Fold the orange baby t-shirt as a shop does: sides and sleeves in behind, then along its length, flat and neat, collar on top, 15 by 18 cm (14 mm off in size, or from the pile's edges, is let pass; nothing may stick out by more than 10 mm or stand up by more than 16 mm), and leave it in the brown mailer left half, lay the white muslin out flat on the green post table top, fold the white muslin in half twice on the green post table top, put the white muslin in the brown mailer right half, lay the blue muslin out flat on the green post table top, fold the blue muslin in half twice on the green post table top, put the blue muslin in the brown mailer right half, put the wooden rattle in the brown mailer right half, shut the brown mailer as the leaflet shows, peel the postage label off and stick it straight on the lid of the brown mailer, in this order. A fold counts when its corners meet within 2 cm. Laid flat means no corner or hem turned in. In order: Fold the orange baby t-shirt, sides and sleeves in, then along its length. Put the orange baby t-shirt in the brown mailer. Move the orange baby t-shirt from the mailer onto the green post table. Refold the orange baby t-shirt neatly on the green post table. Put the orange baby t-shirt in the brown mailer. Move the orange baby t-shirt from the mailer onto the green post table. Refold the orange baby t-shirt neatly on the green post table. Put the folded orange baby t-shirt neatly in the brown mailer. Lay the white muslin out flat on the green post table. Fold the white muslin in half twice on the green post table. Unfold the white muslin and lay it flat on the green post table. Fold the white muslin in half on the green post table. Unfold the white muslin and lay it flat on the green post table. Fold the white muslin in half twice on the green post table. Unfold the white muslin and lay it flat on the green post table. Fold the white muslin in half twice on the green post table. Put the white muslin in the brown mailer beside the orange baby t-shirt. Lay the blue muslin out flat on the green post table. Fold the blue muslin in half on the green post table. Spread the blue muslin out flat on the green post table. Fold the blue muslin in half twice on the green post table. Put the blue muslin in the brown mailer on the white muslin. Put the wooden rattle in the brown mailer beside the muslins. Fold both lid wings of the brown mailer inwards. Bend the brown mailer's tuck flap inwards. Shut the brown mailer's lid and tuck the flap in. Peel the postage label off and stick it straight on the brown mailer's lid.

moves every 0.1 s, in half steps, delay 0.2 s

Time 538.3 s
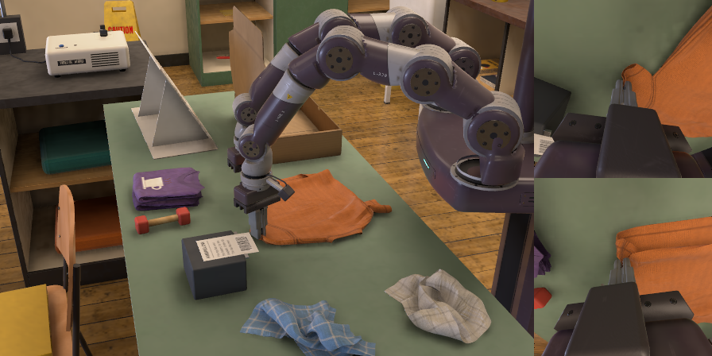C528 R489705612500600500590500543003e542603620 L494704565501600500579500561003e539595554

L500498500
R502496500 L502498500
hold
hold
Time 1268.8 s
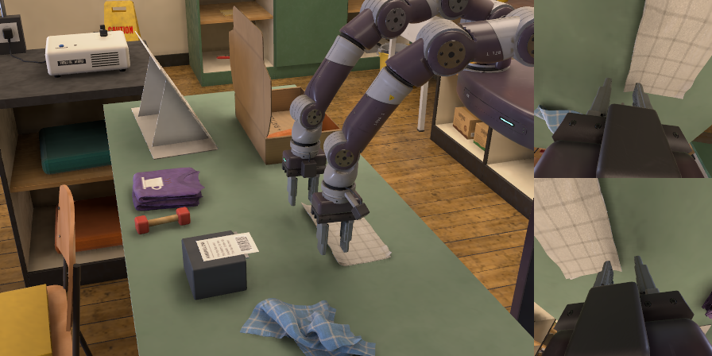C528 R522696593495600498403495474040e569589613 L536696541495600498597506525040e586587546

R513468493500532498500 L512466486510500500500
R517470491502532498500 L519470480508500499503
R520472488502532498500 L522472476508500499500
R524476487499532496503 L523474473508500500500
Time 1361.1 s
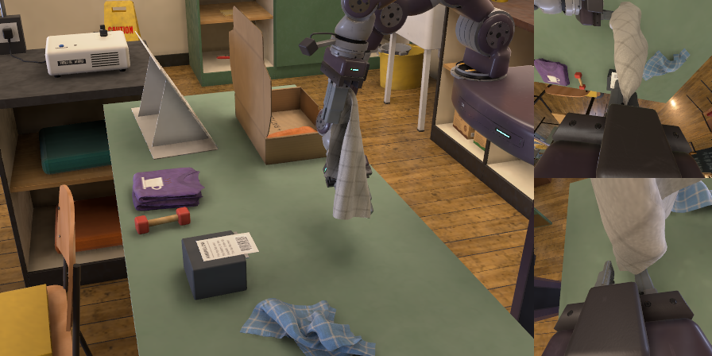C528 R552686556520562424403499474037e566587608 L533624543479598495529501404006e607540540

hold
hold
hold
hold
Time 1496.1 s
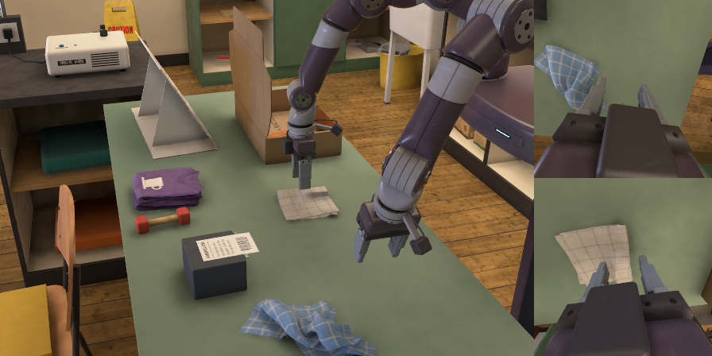C528 R522698615500600498478502598056e559582620 L551673500490593536597501525059e595566501

R502524500
R502518500498500500500
R502512500
R502506502
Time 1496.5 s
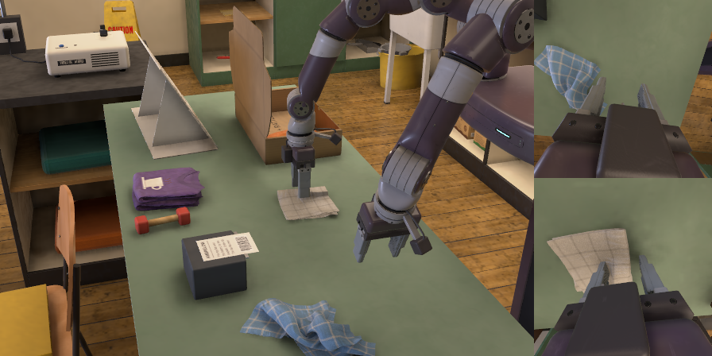C528 R522704615501600495478505598056e558587621 L552673500490593536597501525059e595566501

hold
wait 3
R500498500
hold
R502498500
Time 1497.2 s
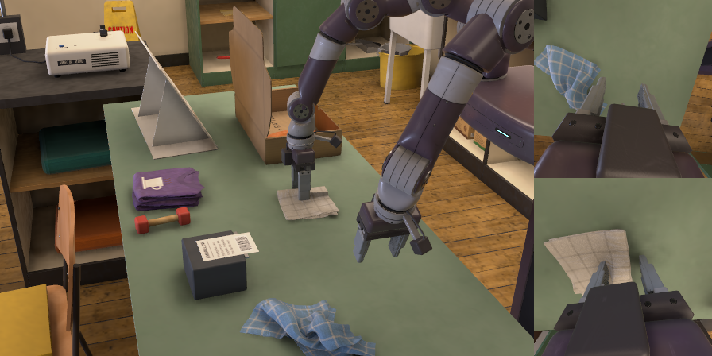C528 R522705615500600495478505598056e558588621 L552673500490593536597501525059e595566501

hold
R502498500
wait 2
R502502502
R502504502
R502502502
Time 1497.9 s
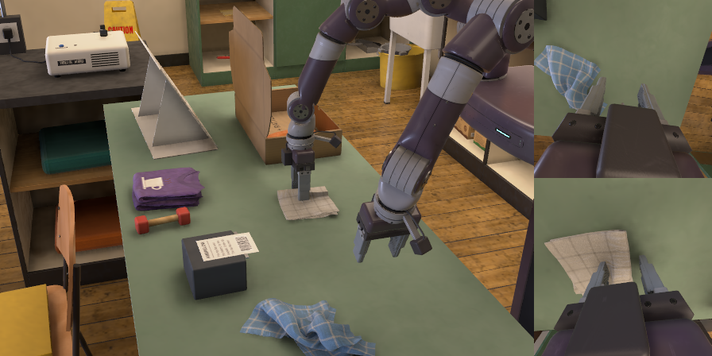C528 R522705614500600495478505598056e557588621 L552673500490593536597501525059e595566501

R502502502
R502502502
R502502500500500500497
R504502497
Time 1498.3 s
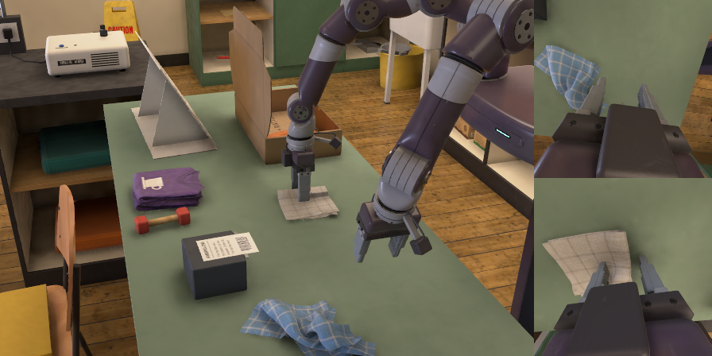C528 R522706615500600495478505598056e557589621 L552673500490593536597501525059e595566501

R503502495
R503502493498500500497
R504502491
R505502493500500498497
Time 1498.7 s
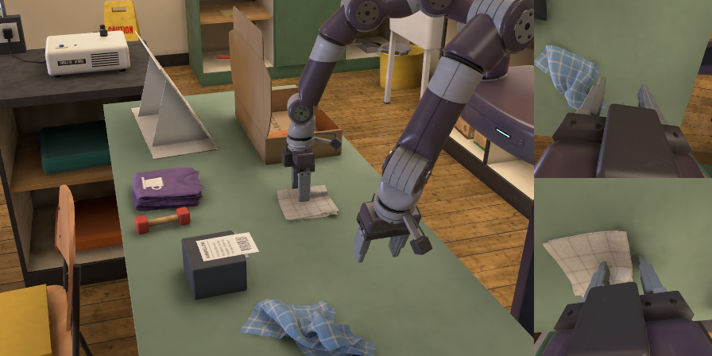C528 R522706614500600496479504598050e557589620 L552673501490593536597501525059e595566501

R505502493
R505500493498500500497
R505500493
R503500493498500500497
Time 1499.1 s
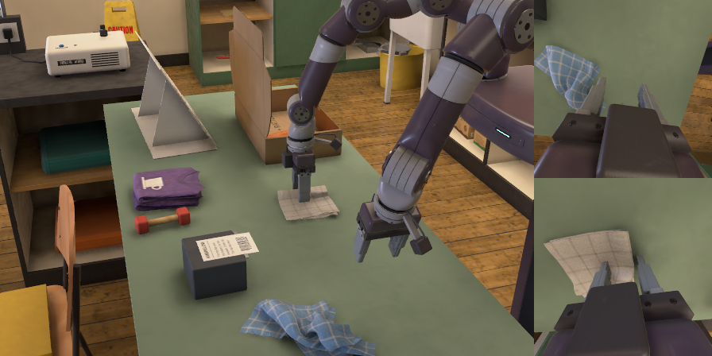C528 R523706613501600496479504598045e557589619 L552673500490593536597501525059e595566501

R503500493
R503500495500500500497
R503500493
R503500493500500500497
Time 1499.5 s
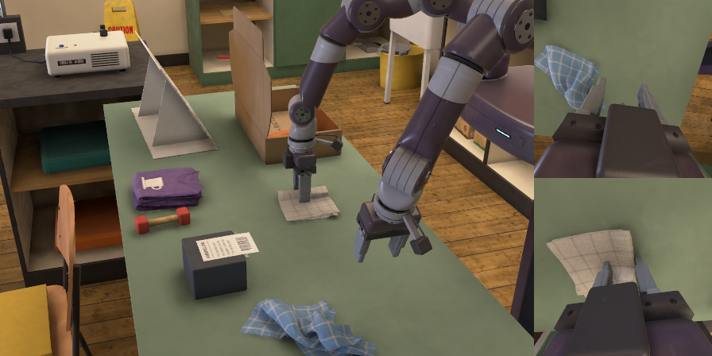C528 R523706611500600495479505598039e558589618 L552673500490593536597501525059e595566501

R503500495
R502500500500500500497
hold
R502502502500500500497
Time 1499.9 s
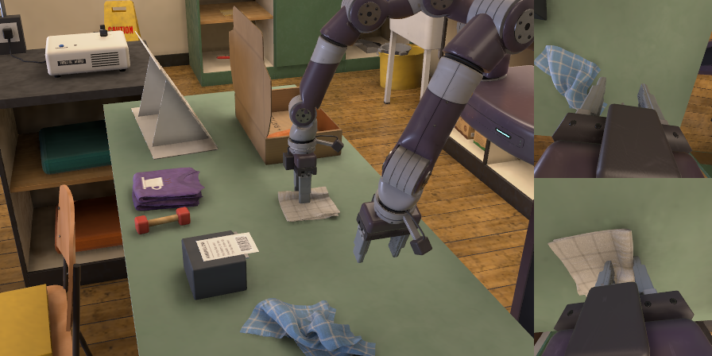C528 R523706610500600495479505598033e558589618 L552673500490593536597501525059e595566501

hold
R502500502500500500497
hold
R504502499
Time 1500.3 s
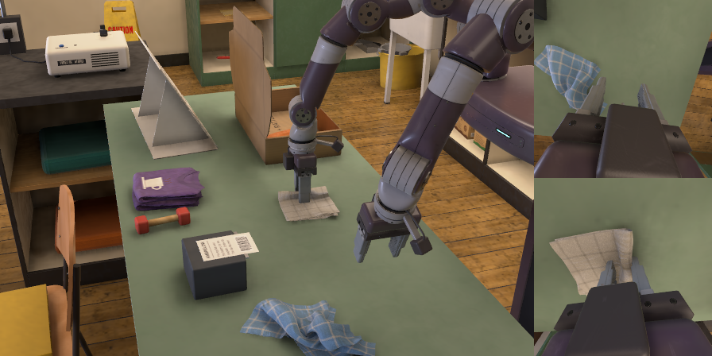C528 R523706610500600495479505598027e558589618 L552673500490593536597501525059e595566501

R504500497500500500496
R504500497
R504502497500500500496
R504502497
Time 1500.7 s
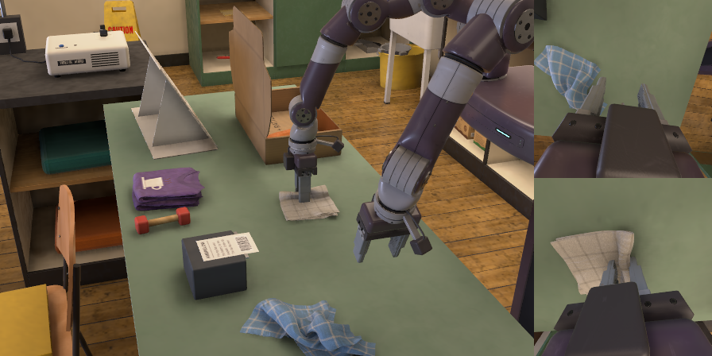C528 R523706610500600495479505598024e558588617 L552673500490593536597501525059e595566501

R503502495500500500495
R503500495
R504502497500500500495
R504502497
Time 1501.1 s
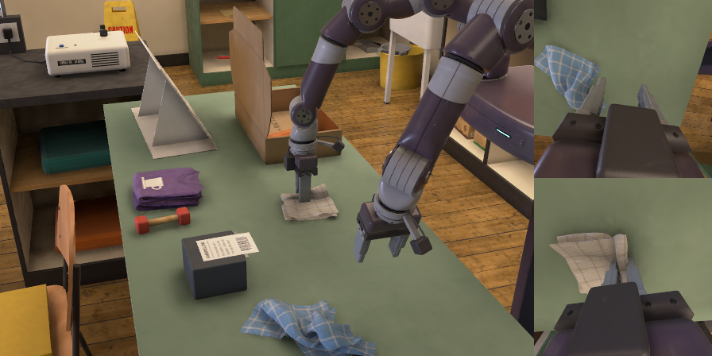C528 R524706609500600495479505598017e558588617 L552673500490593536597501525059e595566501

R504502497
hold
hold
R502500502500500500496
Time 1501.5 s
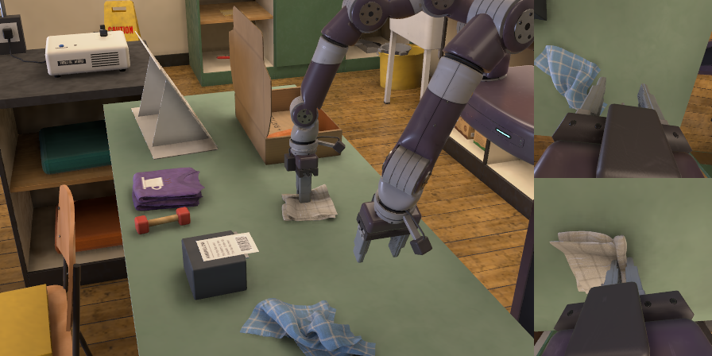C528 R524706608500600495479505598014e558588616 L552673500490593536597501525059e595566501

R502498502
R500498500500500500506
hold
R502500502
R502500502
hold
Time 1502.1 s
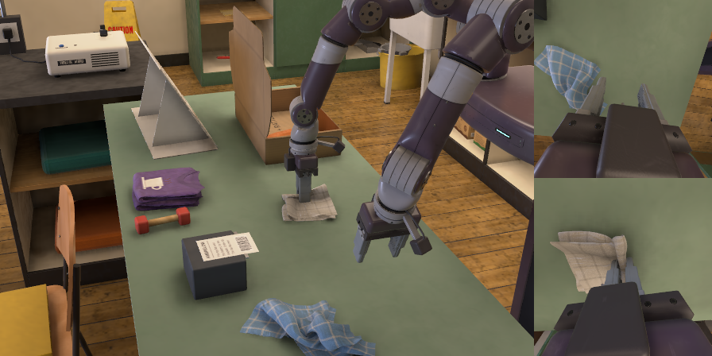C528 R524706608500600495479505598013e558588616 L552673500490593536597501525059e595566501

hold
R502494500
R502488500
R502480498502500500500
R504476497502500500506
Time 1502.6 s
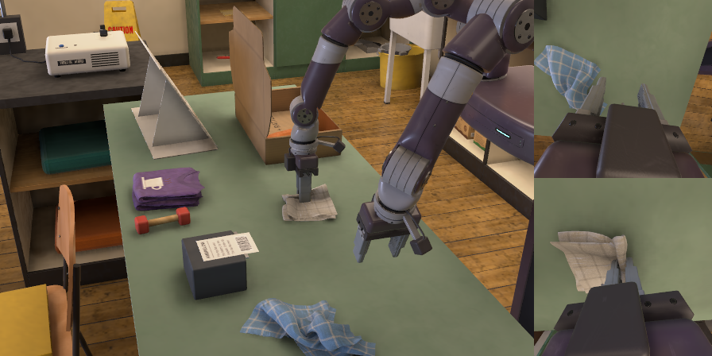C528 R524705608500600495479505598013e558587616 L552673500490593536597501525059e595566501

R503472495
R503470495502500500500
R505470493
R505472493502500500500
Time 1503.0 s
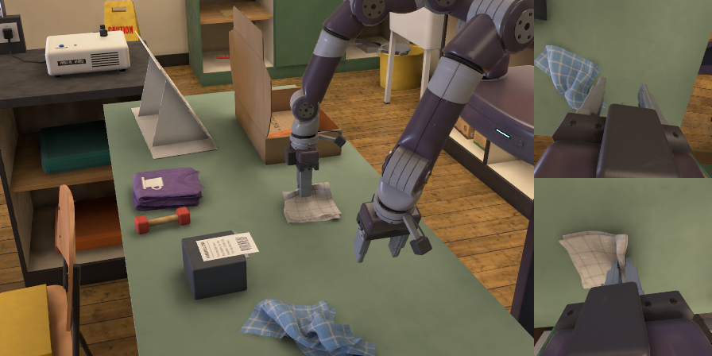C528 R524700607500600496479504598012e560582615 L552673500490593536597501525059e595566501

R504472491502498502500
R506472489
R506472487502498500500
R508474486504498499500
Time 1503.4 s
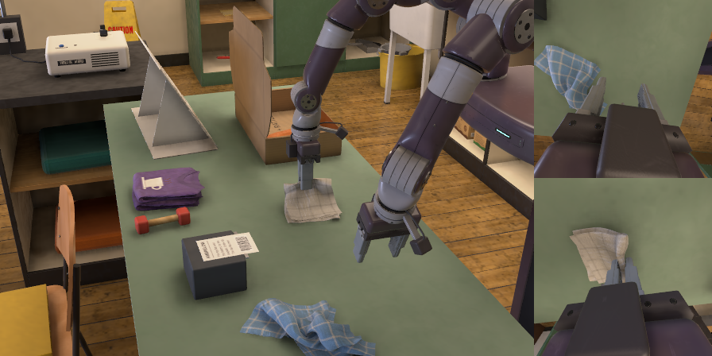C528 R525694605499600498478502598012e562577613 L552673500490593536597501525059e595566501

R508474486
R508474486502500502500
R510474486500498500500
R508474486
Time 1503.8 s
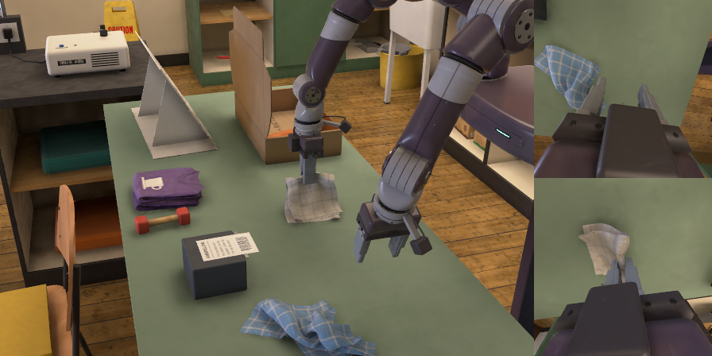C528 R526688602499600500477500597012e565572611 L552673500490593536597501525059e595566501

R510474486500498500500
R510476486500496500500
R508478486
R508478488500498500500
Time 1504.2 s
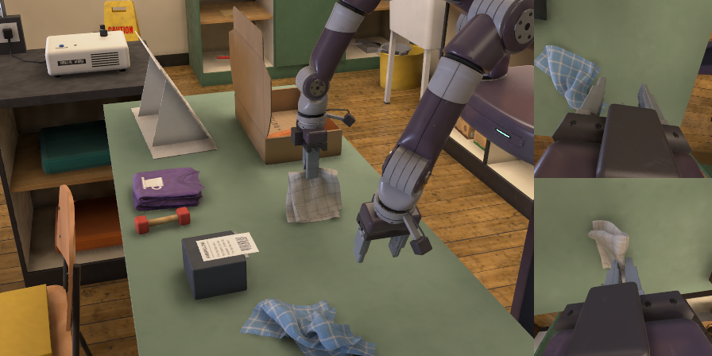C528 R528683598499600500475500597012e567568609 L552673500490593536597501525059e595566501

R508484490
R505488493
R502492498
hold
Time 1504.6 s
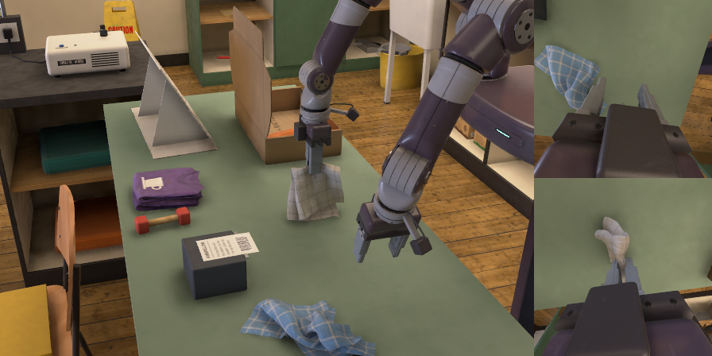C528 R529679595499600500474500597012e569565608 L552673500490593536597501525059e595566501

hold
hold
hold
hold
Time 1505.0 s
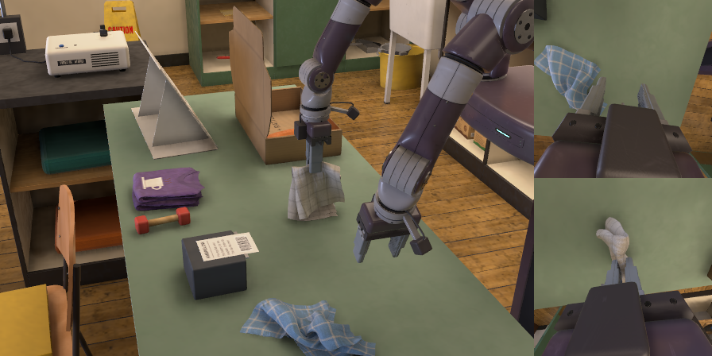C528 R529678595499600500474500597012e569565608 L552673500490593536597501525059e595566501

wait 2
R504490501
R507482503
R509474504
R511466504
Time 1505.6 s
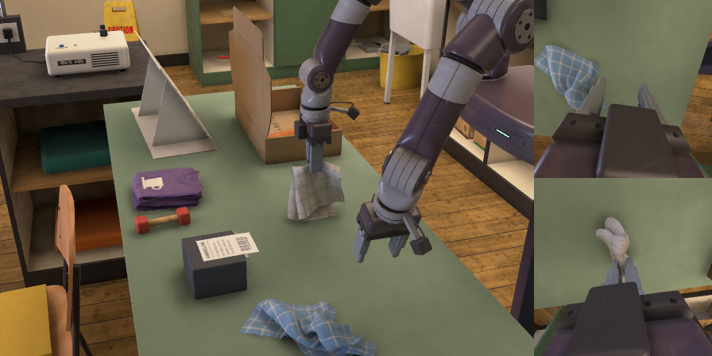C528 R529677595499600500474500597012e570563608 L552673500490593536597501525059e595566501

R513462504
R513460506
R515460505
R517462505
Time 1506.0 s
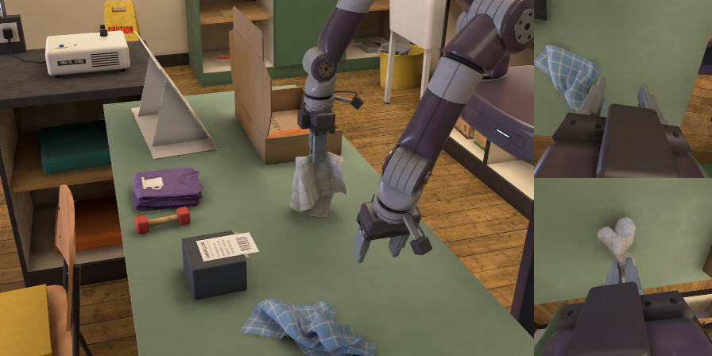C528 R531670596499600500474500597012e574557609 L552673500490593536597501525059e595566501

R521464504
R525468503
R531470502
R533470502
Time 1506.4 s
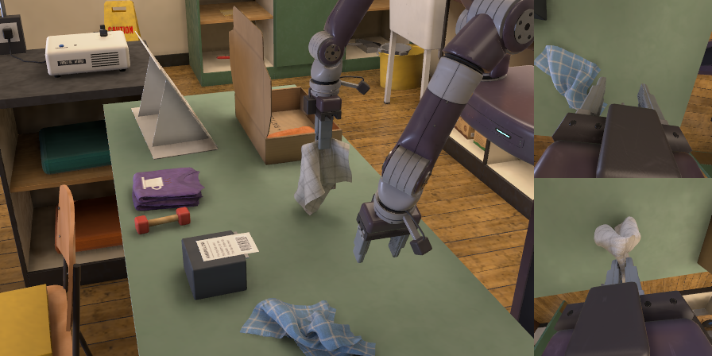C528 R535662597499600500474500597012e580550611 L552673500490593536597501525059e595566501

R531474502
R529476503
R523480502
R517486503
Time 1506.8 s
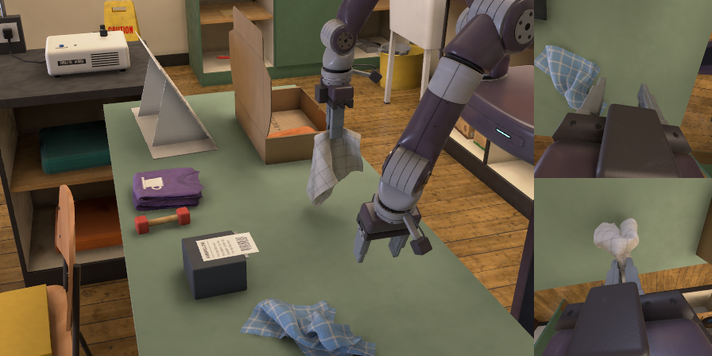C528 R542656597499600500474500597012e586545612 L552673500490593536597501525059e595566501

R511492502
hold
hold
hold
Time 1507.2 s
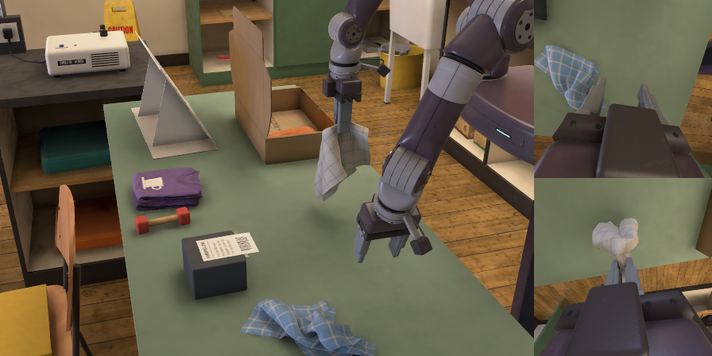C528 R545653597499600500474500597012e588543612 L552673500490593536597501525059e595566501

hold
B500498500
B500492500
B499484500
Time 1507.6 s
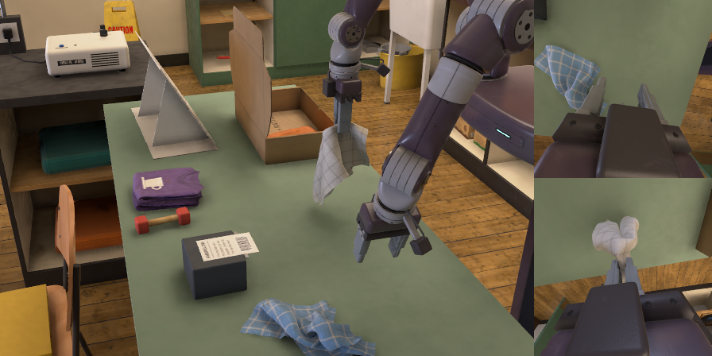C528 R545653597499600500474500597012e588543613 L552673500490593536597501525059e595566502

B499476500
B499468500
B499461500
B498454500
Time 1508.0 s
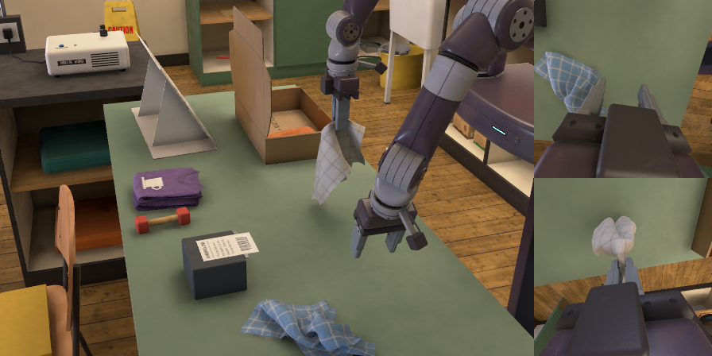C528 R543653605499600500474500597012e586543623 L550673508490593536597501525059e592566512

B498449500
B498444500
B498439500
B497435500
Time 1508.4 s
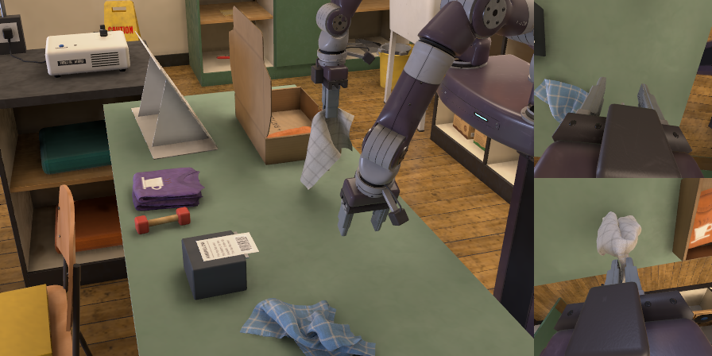C528 R539653626499600500474500597012e581543644 L545673529490593536597501525059e588566534

B497433500
B497432500
B498431500
B498431500
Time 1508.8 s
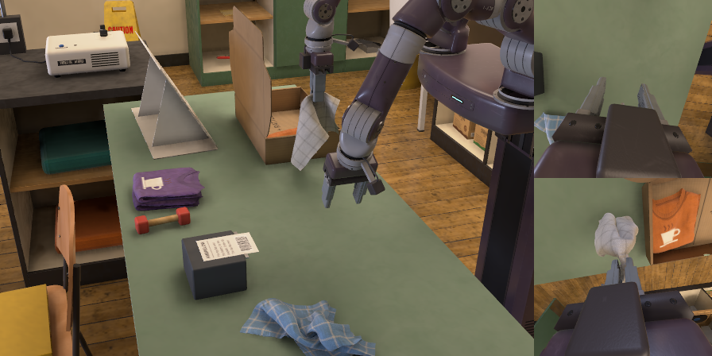C528 R532653654499600500474500597012e575543673 L539673558490593536597501525059e582566562

B497433500
B497435499
B498438499
B498442500
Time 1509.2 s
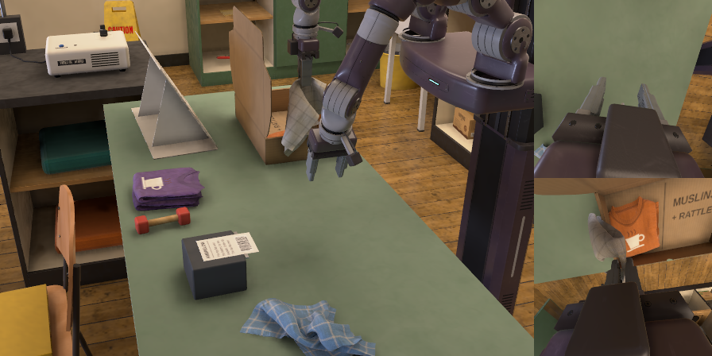C528 R526653684499600500474500597012e569543703 L532673587490593536597501525059e575566592

B498447500
B498452500
B498458500
B499466500
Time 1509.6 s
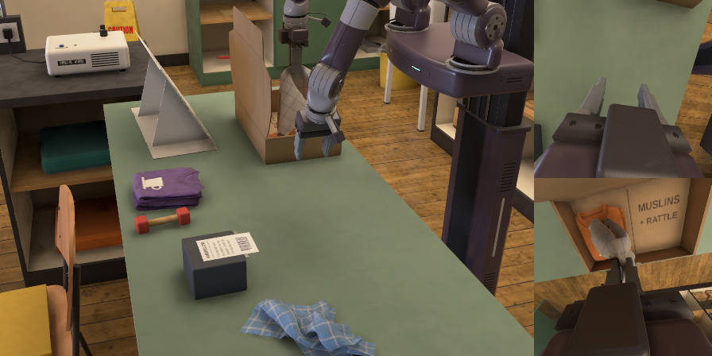C528 R520653709499600500474500597012e563543726 L527673612490593536597501525059e570566615

B499473500
B499481500
B499489500
hold
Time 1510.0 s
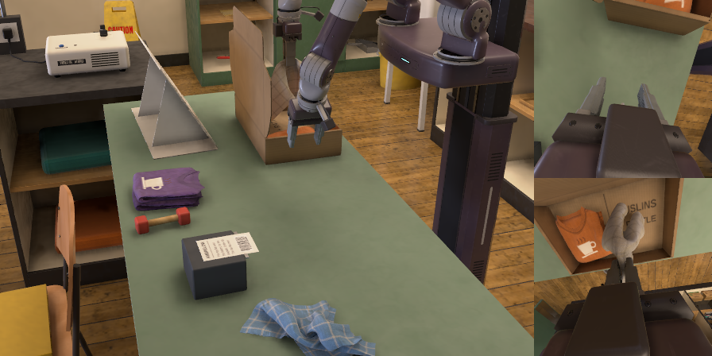C528 R517653723499600500474500597012e561543739 L524673627490593536597501525059e567566628

hold
hold
hold
hold
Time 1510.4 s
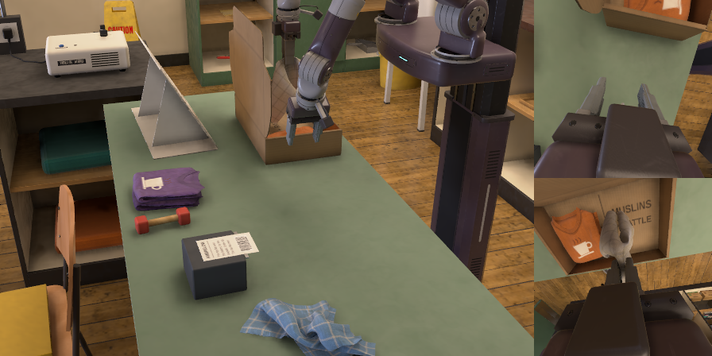C528 R517653724499600500474500597012e561543740 L524673628490593536597501525059e567566629

hold
hold
hold
hold
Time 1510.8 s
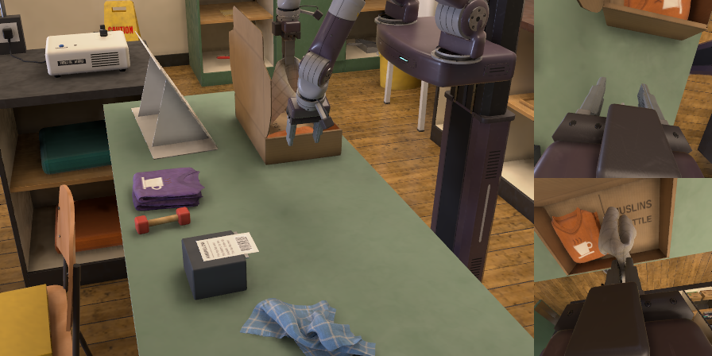C528 R517653724499600500474500597012e561543740 L524673628490593536597501525059e567566629

hold
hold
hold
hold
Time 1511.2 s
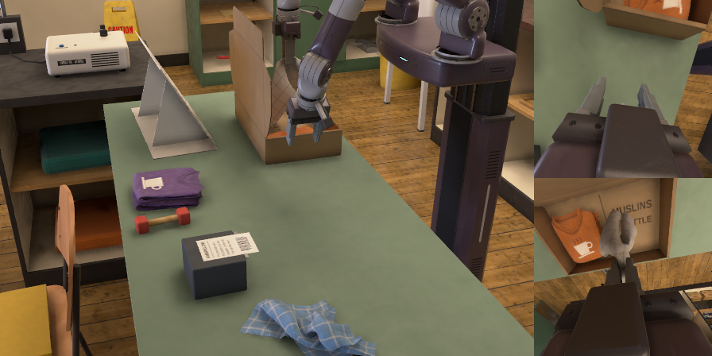C528 R517653724499600500474500597012e561543740 L524673628490593536597501525059e567566629

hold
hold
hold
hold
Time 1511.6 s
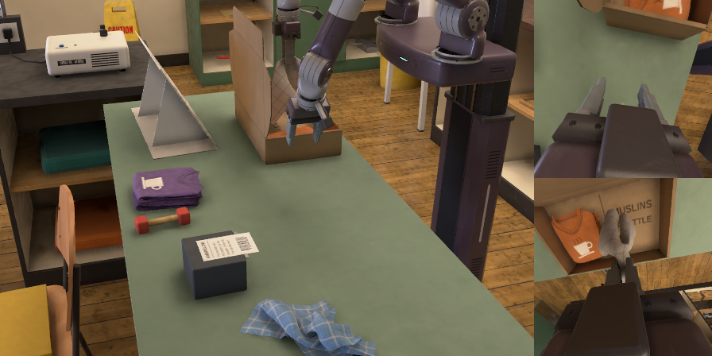C528 R517653724499600500474500597012e561543740 L524673628490593536597501525059e567566629

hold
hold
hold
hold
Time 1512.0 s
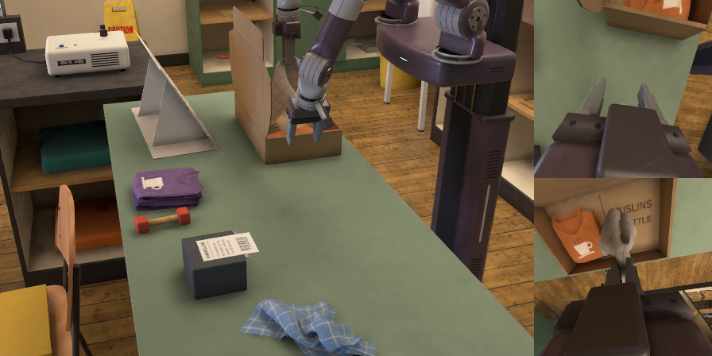C528 R517653724499600500474500597012e561543740 L524673628490593536597501525059e567566629

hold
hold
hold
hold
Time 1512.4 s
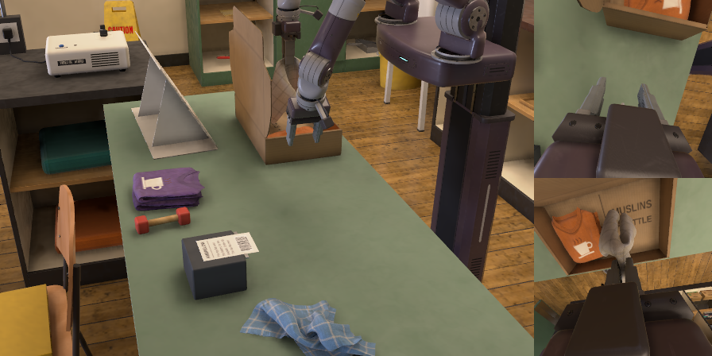C528 R517653724499600500474500597012e561543740 L524673628490593536597501525059e567566629

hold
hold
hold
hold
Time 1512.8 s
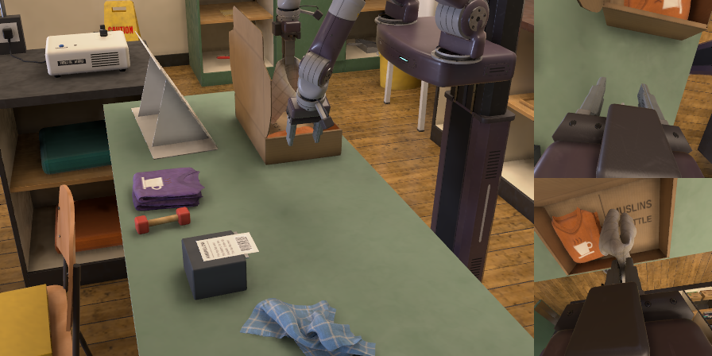C528 R517653724499600500474500597012e561543740 L524673628490593536597501525059e567566629

R502490502
R502480502
R502470502
R502464502
R502458502
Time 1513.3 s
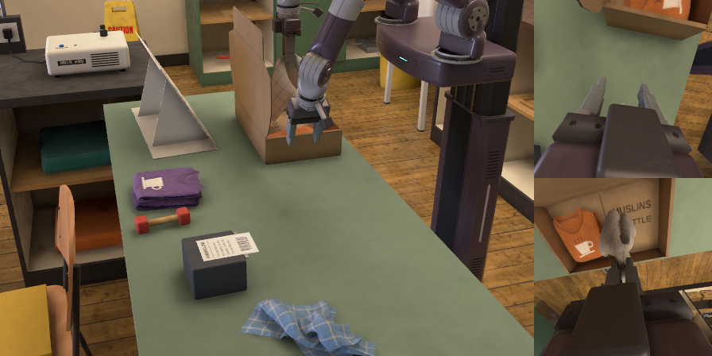C528 R517650724499600500474500597012e563541740 L524673628490593536597501525059e567566629

R502454502
R502452502
R502454500
R500458500
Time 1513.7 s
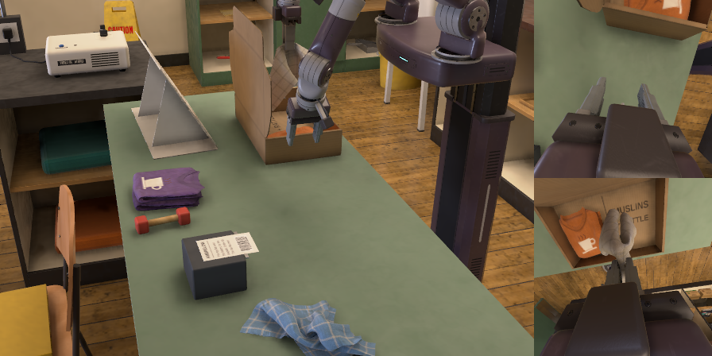C528 R518640724499600500474500597012e568537742 L524673628490593536597501525059e567566629

R500460502
R502468502
R502476502
hold
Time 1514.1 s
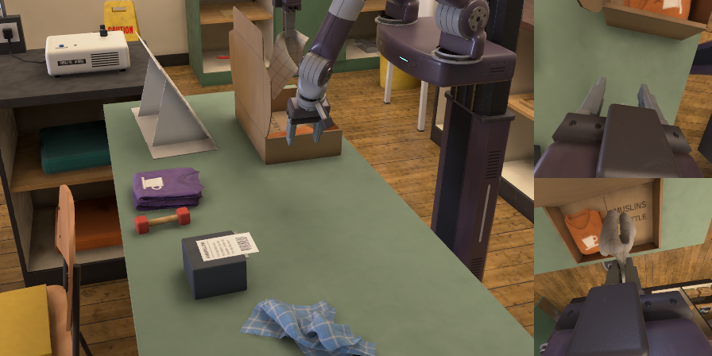C528 R518631724499600500474500597012e572534743 L524673628490593536597501525059e567566629

hold
hold
hold
hold
